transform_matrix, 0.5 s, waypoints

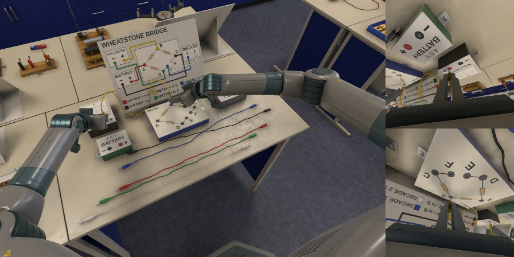R 824 -13 77, 61 35 -71, -50 87 0, 10. L 846 286 95, 61 -36 -71, 51 86 0, 11. Base. Camera 171 249 828, 51 -29 -81, -46 -89 3
right matrix: -0.613 -0.500 0.612 0.824 -0.354 0.866 0.353 -0.013 -0.706 0.000 -0.708 0.077; gripper: 0.010
left matrix: -0.610 0.508 0.608 0.846 0.359 0.862 -0.359 0.286 -0.706 0.000 -0.708 0.095; gripper: 0.011
base: 0.000 0.000 0.000

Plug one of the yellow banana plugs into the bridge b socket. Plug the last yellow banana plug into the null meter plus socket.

right matrix: -0.613 -0.500 0.612 0.824 -0.354 0.866 0.353 -0.013 -0.707 0.000 -0.708 0.067; gripper: 0.000
left matrix: -0.610 0.507 0.609 0.846 0.359 0.862 -0.358 0.287 -0.706 0.000 -0.708 0.086; gripper: 0.000
